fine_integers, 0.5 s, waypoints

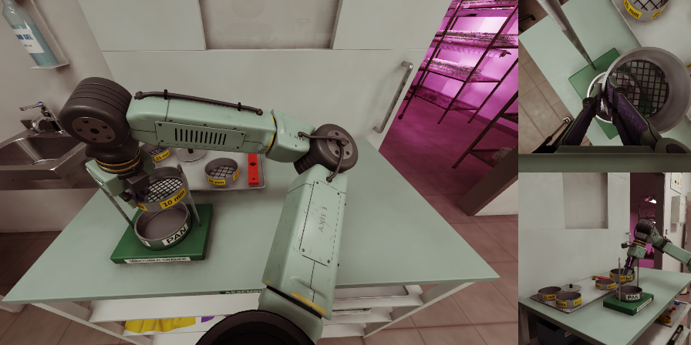R 546 271 163, 21 31 -93, 82 -57 0, 7. Base. Head -3 40. Camera 241 -4 489, 76 -4 -64, -5 -100 0
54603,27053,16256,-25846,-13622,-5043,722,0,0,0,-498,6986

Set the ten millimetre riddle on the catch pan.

49922,26998,13370,-25171,-14555,-4878,14,-4,7,0,-518,6982
